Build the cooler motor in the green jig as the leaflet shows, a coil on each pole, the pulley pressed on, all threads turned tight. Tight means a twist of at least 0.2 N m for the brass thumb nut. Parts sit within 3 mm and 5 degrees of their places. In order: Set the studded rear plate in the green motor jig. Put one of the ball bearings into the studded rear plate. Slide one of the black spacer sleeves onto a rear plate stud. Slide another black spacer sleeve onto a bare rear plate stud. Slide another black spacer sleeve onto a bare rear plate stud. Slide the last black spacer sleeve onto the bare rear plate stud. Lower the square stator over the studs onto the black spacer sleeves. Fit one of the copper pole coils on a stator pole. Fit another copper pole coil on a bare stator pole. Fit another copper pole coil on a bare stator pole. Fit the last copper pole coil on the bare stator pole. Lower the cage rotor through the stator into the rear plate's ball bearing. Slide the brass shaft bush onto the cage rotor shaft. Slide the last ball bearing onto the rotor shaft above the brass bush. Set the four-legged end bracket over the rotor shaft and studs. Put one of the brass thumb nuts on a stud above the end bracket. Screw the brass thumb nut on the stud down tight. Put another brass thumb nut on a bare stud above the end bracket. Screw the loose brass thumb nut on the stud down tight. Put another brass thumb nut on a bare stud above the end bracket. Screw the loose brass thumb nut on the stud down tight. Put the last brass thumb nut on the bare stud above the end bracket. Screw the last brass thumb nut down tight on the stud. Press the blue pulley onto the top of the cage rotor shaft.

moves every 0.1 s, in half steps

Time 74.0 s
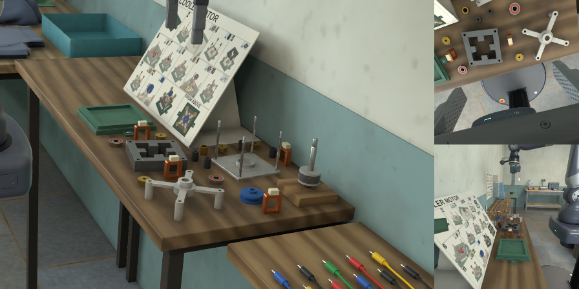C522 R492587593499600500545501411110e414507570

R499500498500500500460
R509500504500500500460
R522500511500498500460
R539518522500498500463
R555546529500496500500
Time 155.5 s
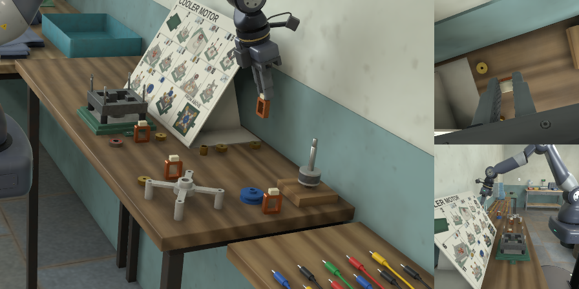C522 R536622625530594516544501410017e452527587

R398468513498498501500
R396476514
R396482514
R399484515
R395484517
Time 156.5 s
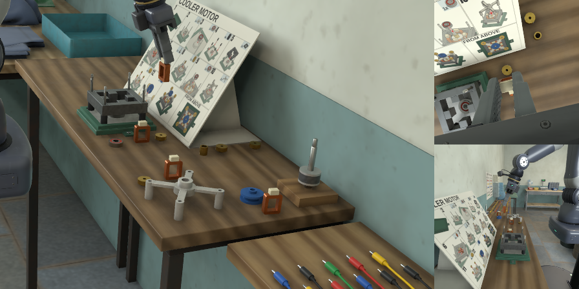C522 R481611638530594515545499411017e415508581

R422478561
R429480571
R437484580
R444504581
R450532575501498502500
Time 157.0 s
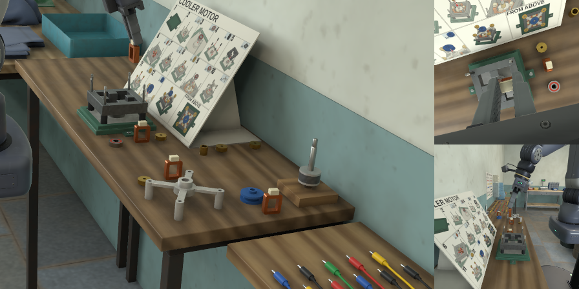C522 R463610658530594514545499411017e410509586

R463560557
R477578533
R490576515
R497556504
R499534498
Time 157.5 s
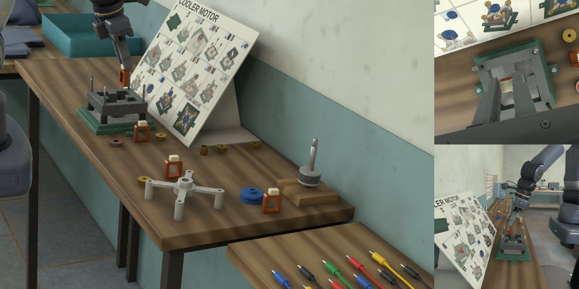C522 R459627665530594515545500411017e415514600

hold
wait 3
R501498497
R503498496
hold
hold
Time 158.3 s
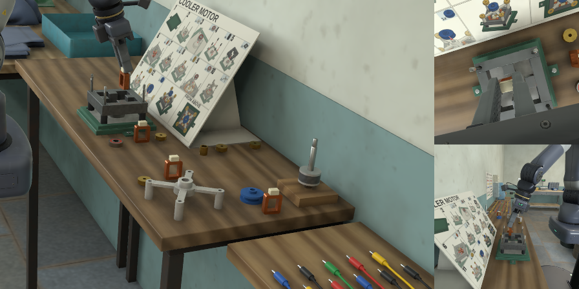C522 R459628665530594515546500411017e415514601

hold
R501510497502500499500
R499522498
R499528498
R499532498
R501536497
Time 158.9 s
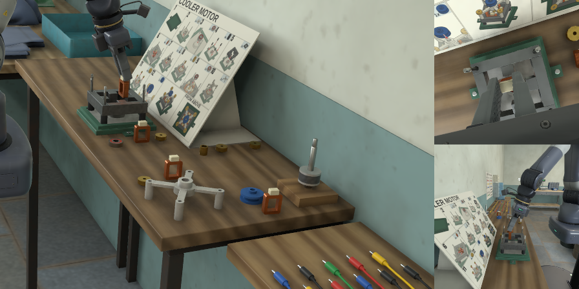C522 R459634665530594515546500411017e417516604

R501534497
R501530497
R499524498
R498514496
R499502498
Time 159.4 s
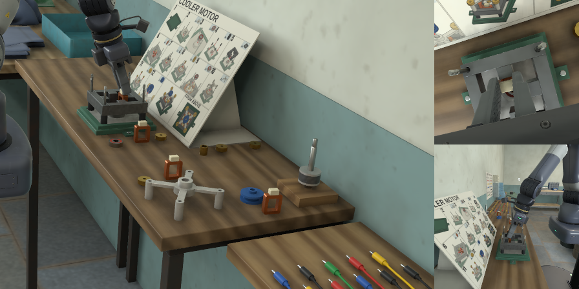C522 R459641664530594515546500411017e419519609

hold
hold
R504498500
R508498502
R508498502
R508498502
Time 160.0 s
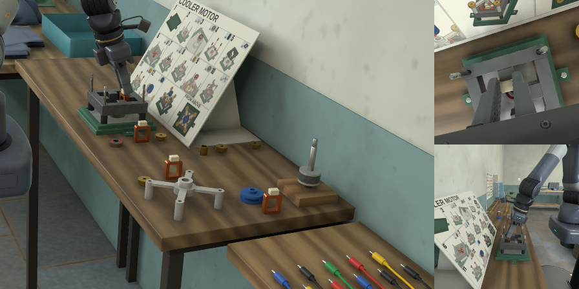C522 R460641665530594515545500411017e420520609

hold
hold
R501498497
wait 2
R504498500
R508498502
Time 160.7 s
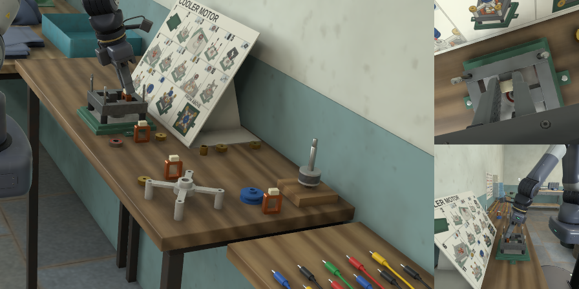C522 R461641666530594515546500411017e420520609

R511498503
R511498503
hold
hold
hold
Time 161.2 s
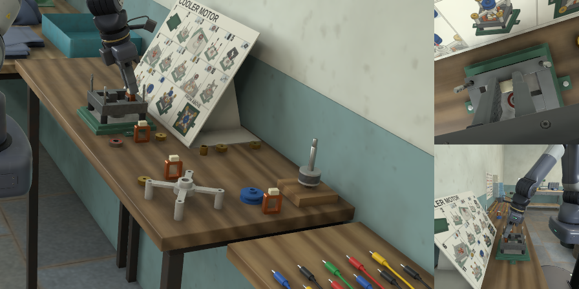C522 R463641667530594515546500411017e421521610

R499498498500498500510
hold
hold
hold
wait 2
R501482497
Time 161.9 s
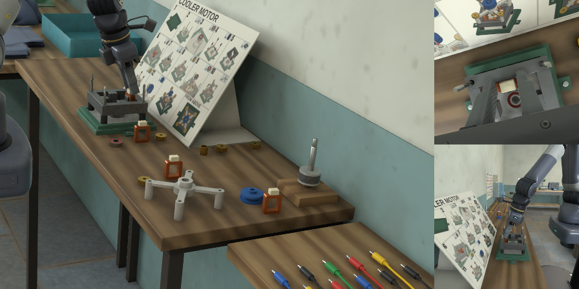C522 R463641667530594516546500411027e421521610

R501462497
R497438490499502503500
R495428478496502509500
R490450448494502515500
R486484421492502518500
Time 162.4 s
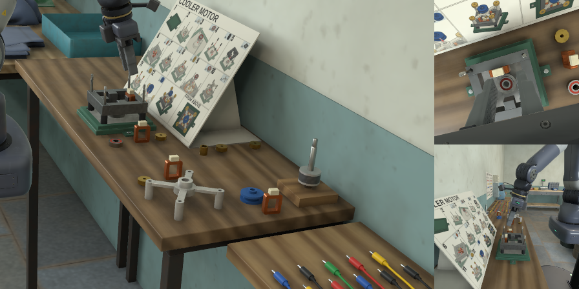C522 R462628659523597512545501411027e417514599

R495508407490504519500
R508524407490504519503
R534532420490502519500
R553534434490502519500
R551544452489504517500
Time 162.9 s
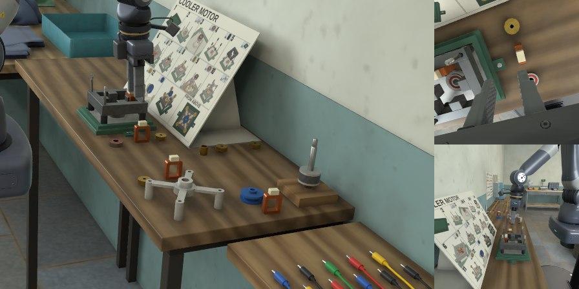C522 R469635638505600503542501409030e424514594

R540554464492502514500
R522550481495502507500
R507536492
R499516498500500500500
hold
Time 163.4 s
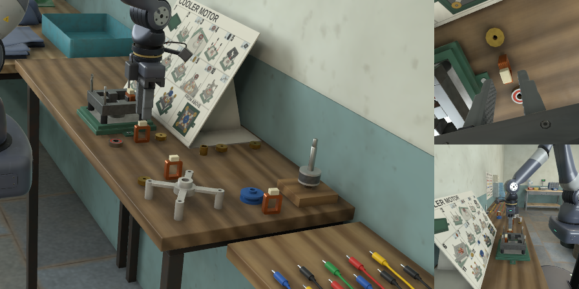C522 R473645635499600500542500409030e434520599

hold
hold
R500500500
R500506500
R498518501
R497524499
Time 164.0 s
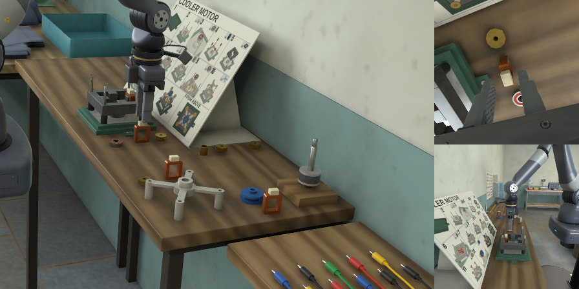C522 R473647635499600500542500409030e435521600

R499524498
R499516498
hold
hold
hold
R499498498500500500470
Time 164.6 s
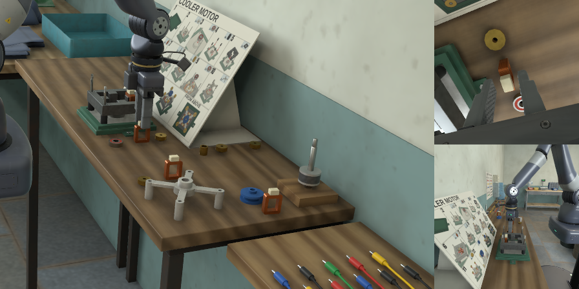C522 R473650635499600500542500409030e437523602

hold
hold
hold
hold
hold
R499488498
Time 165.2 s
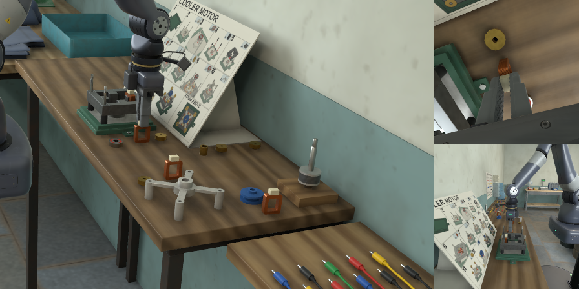C522 R473650635499600500542500409011e437523602

R499468498
R493446508
R484426525500498500500
R469422544
R458430564500496500500
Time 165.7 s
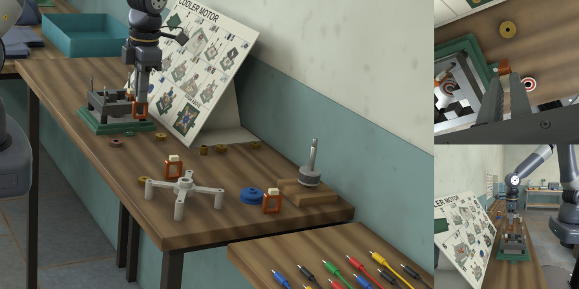C522 R469635641499600500542500409011e428517597

R450442575
R448450581501496502500
R449464578
R448484576500498500500
R459506559
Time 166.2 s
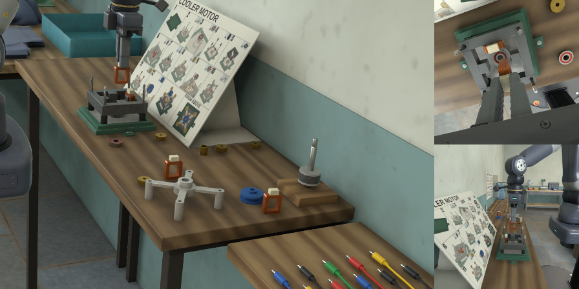C522 R455624662500600499545499411011e420517603

R482526526
R497526504503498501500
R501514497
hold
hold
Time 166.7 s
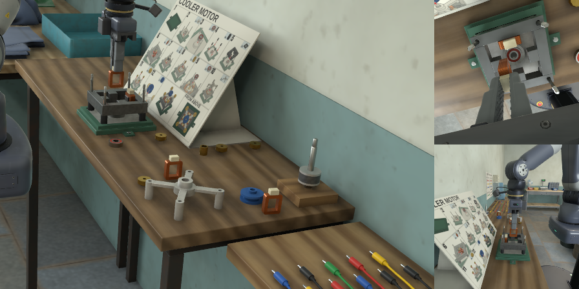C522 R453629666499600500546500411011e421519607

R501508497
R501520497500502500500
R501530497
R501532497
R501532497
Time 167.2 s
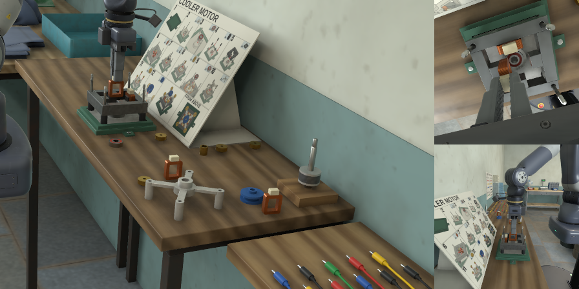C522 R453636666499600499545500411011e423521610

R499532498
R499530498
R499524498
R500512496
hold
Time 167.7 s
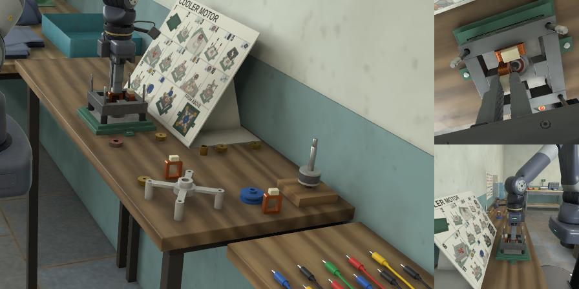C522 R453642665499600499545500411011e425524613

R499498498
hold
hold
hold
R498498501
R497498506
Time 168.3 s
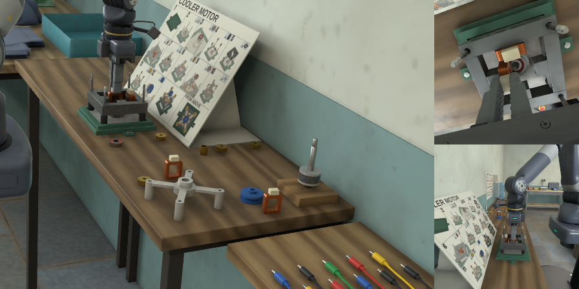C522 R453642666499600499545500411011e425524613

R495498507
R497498506
hold
R499498498
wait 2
R496498502
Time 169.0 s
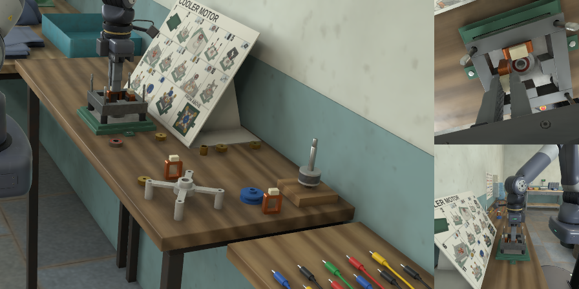C522 R452642667499600499545500411011e424524614

R495498507
R494500510
R495500507
hold
hold
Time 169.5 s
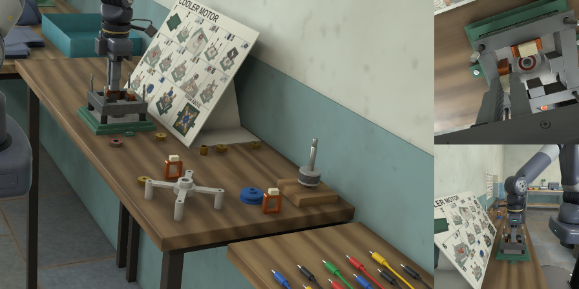C522 R451642670499600499545500411011e424525616

hold
R499498498500500500510
hold
hold
R501498497
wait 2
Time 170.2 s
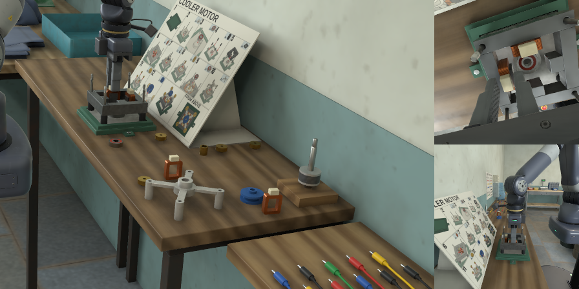C522 R451642670499600499545500411021e424525616

R499478498
R502456492
R515448469
R528456443
R541472421
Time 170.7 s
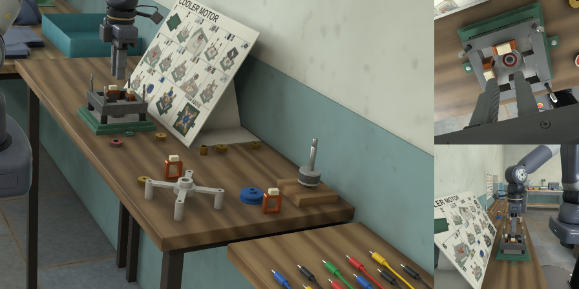C522 R455632662499600500545500411021e422520608

R547492406500502500509
R551502401
R551506401500502500500
R551508401500504500500
R550508400
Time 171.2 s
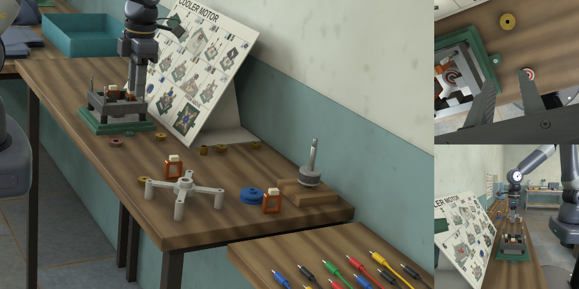C522 R469633636499600500543501410030e426515594

R549510402
R551510401499502498500
R553510400
R551510401500502500500
R550512404498502501500
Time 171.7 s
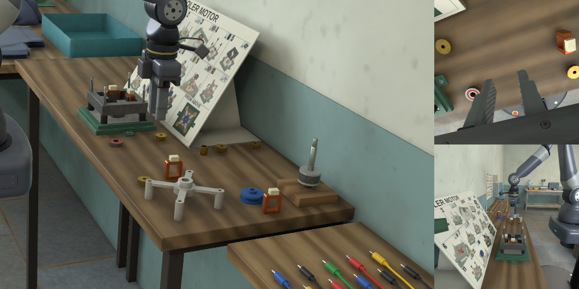C522 R483636609499600501541502409030e433514584

R548514405497502499500
R547518411499502498500
R542524418499502498500
R527532446
R512534480
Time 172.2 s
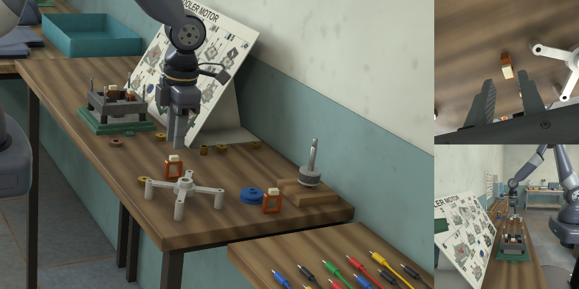C522 R493643590499600501540501408030e442518577

R503522496
hold
hold
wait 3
R498500501
hold
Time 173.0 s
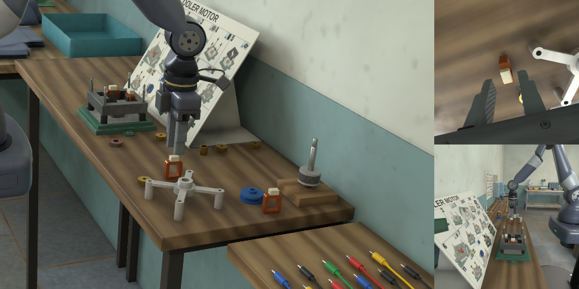C522 R493645590499600500540500408030e444519577

hold
hold
R497510499
R497522499
R499526498
R499520498
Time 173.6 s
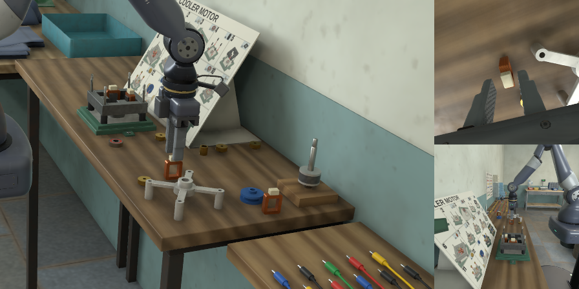C522 R493649590499600500540500408030e447521578

hold
R500502500
hold
hold
R499500498500502500470
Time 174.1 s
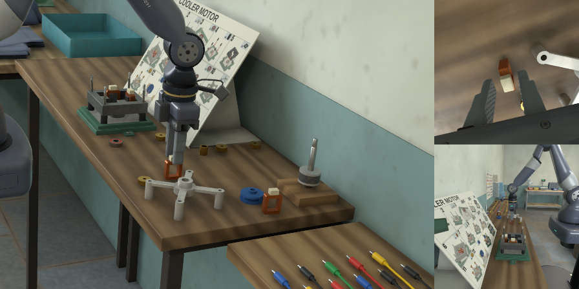C522 R493650590499600500540500408030e448521578

hold
R499498498500500500500
hold
hold
hold
R498496501
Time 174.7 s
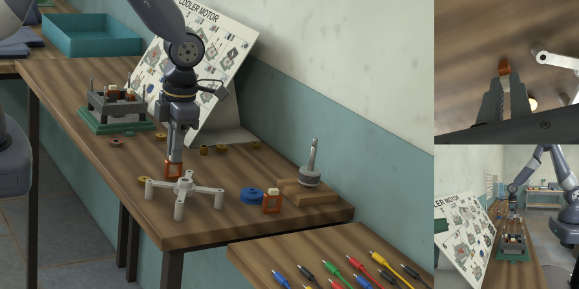C522 R493650590499600500540500408011e448521578

R496480502
R495460507
R480450534
R465450565500498500500
R456458581
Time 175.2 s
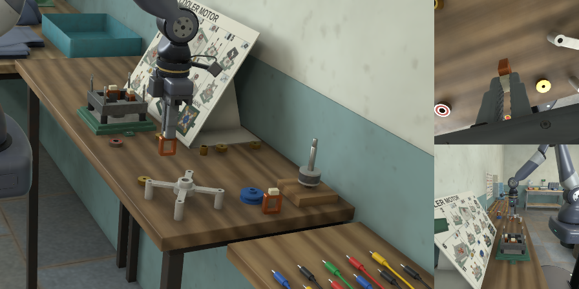C522 R488639600500600500540500409011e439516580

R453464589501498502500
R452470592501496502500
R452472590
R451472593502498499500
R451474593502498499500
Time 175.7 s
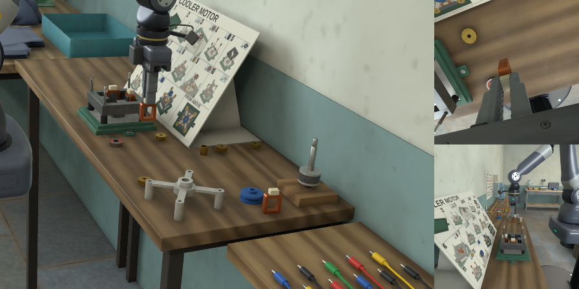C522 R474631625500600499542500409011e428514587

R452474590
R452474592501498502500
R451474593501496502500
R450478591
R452484588
